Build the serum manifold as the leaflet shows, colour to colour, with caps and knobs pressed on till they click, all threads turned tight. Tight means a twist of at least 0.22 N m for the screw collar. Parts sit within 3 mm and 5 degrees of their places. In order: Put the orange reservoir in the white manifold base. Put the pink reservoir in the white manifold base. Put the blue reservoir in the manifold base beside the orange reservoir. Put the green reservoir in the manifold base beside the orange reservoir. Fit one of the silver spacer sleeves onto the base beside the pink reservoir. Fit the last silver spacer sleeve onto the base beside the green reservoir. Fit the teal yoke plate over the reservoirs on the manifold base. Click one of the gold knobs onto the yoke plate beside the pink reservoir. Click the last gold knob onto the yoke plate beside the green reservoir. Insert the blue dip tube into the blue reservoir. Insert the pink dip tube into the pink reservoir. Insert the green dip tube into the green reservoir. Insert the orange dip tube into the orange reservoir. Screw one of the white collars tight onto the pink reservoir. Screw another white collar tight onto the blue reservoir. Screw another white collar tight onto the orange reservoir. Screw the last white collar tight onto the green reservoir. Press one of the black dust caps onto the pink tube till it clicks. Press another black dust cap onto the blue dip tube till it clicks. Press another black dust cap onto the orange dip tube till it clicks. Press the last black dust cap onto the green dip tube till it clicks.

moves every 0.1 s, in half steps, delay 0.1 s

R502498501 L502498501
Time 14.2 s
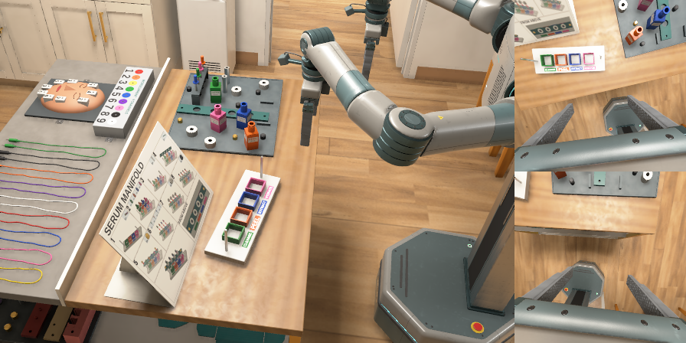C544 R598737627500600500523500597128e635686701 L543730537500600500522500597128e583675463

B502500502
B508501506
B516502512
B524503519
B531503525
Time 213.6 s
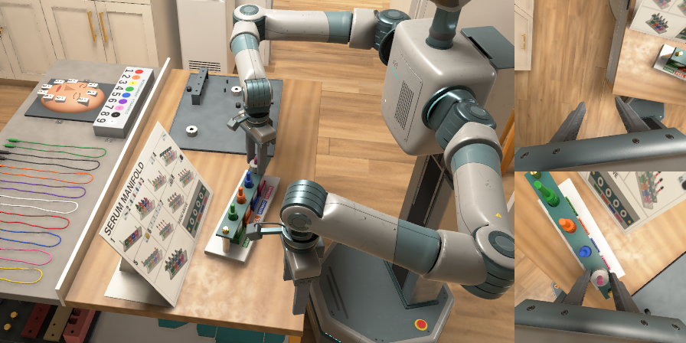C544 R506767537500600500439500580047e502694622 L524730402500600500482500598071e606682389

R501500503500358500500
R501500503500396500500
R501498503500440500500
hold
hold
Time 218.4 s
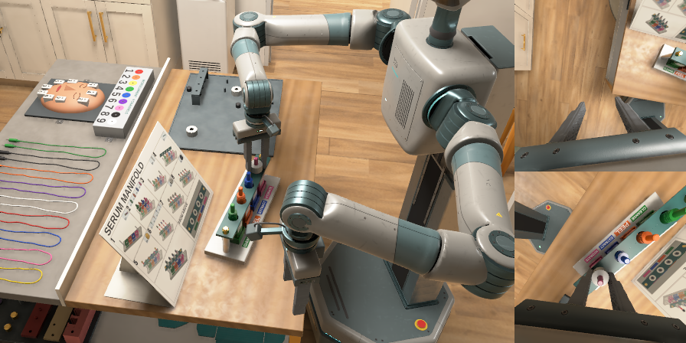C544 R506768537500600500407500464037e502700622 L525730402500600500482500598071e607682389

R501500503500482500510
R501500503500460500500
R502500501500422500500
R502498501500390500500
R502496501500366500500
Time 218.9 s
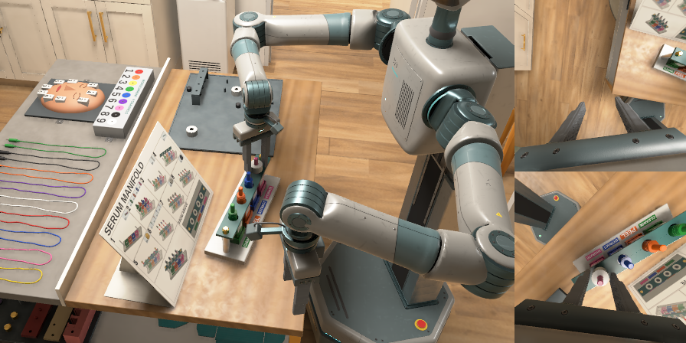C544 R506768537500600500418500442047e502700622 L524730402500600500482500598071e607682389

R503496503500356500500
R503498503498354499500
R503498503498352499500e500492500
R501500503500352500500
R501498503500350500500
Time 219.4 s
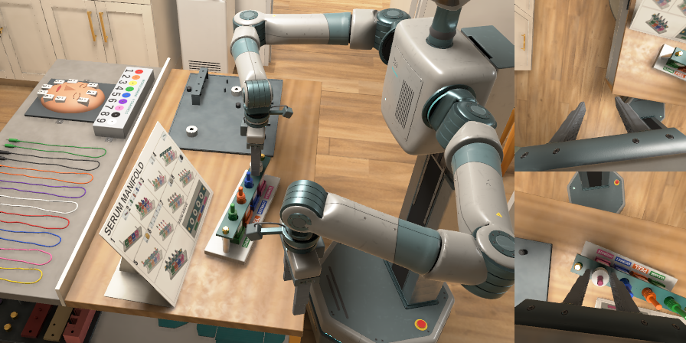C544 R506768537500600500502500400047e502699622 L525730402500600500482500598071e607682389

R501500503500350500500
R501498503500352500500
R501498503500352500500
R501498503500352500500
R504498501498350499500e499488496
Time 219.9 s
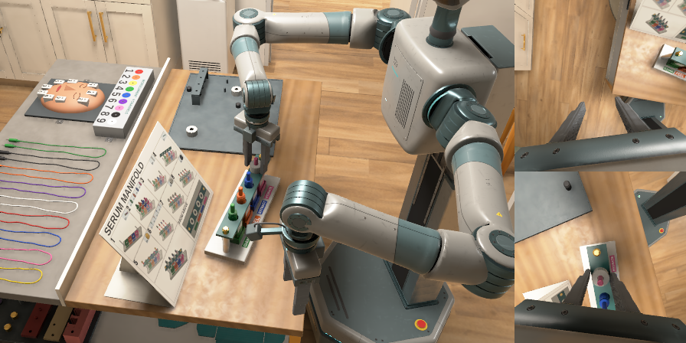C544 R506768537500600500586500449047e502698622 L525730402500600500482500598071e607682389

R504498501498350499500
R501498503500350500500
R501498503500352500500
R501498503500352500500
R501498503500352500500
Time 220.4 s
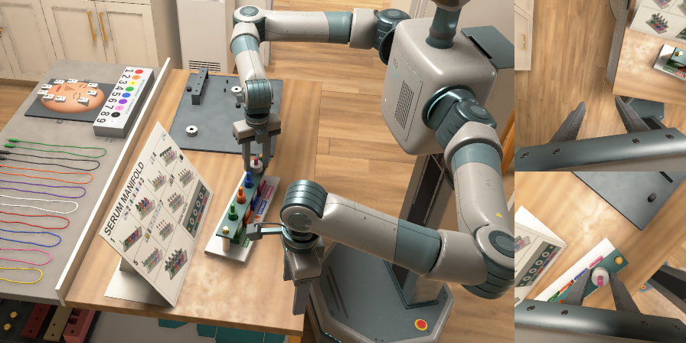C544 R506768537500600500588500547047e502696622 L525730402500600500482500598071e607682389

R501498503500352500500
R501498503500350500500
R501498503500350500500
R501498503500350500500e499492496
R501498503500352500500
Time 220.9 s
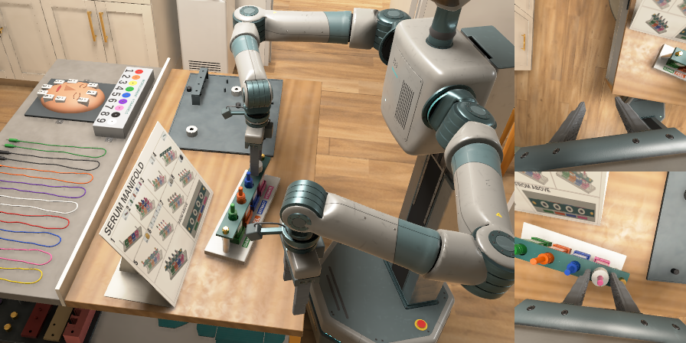C544 R506768537500600500516500599047e502695622 L525730402500600500482500598071e607682389

R501498503500352500500
R503498503500352500500
R503500503500352500500
R503500503500350500500
R501500503500358500500
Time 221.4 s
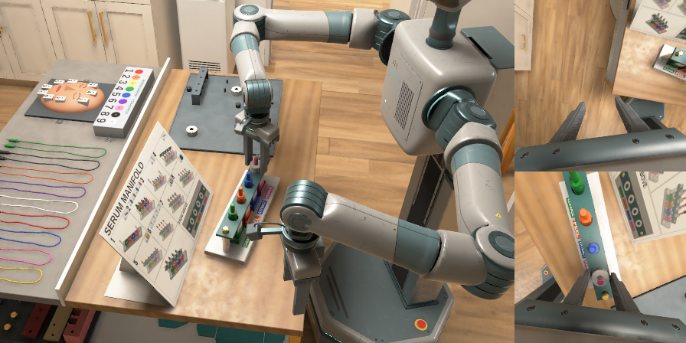C544 R506768537500600500418500558047e502694622 L525730402500600500482500598071e606682389

R501498503500396500500e499492496
R501498503500440500500
hold
hold
hold
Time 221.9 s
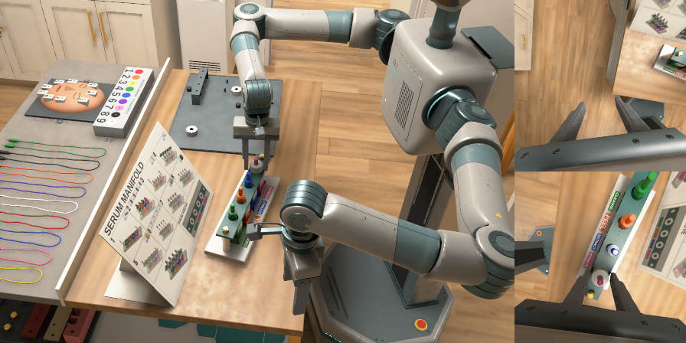C544 R506768537500600500400500505047e502693622 L525730402500600500482500598071e606682389

hold
R501498503500518500484
R502498501500540500500
R502500501500578500500
R501500503500610500500
R501500503500634500492
